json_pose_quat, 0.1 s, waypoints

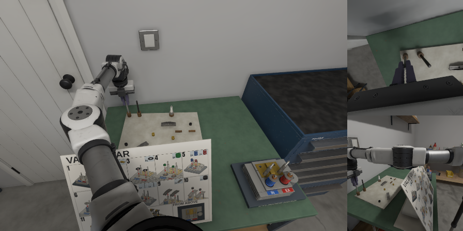R 934 142 108, 7 0 -100, 0 -100 0, 7. Base. Camera 251 -11 658, 71 -10 -70, -13 -99 0
{"arm": {"position": [0.934, 0.142, 0.108], "rotation": [0.002, -0.999, -0.001, -0.034], "gripper": 0.007}, "base": [0.000, 0.000, 0.000]}

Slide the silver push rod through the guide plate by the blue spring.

{"arm": {"position": [0.934, 0.142, 0.122], "rotation": [0.002, -0.999, -0.001, -0.035], "gripper": 0.006}}
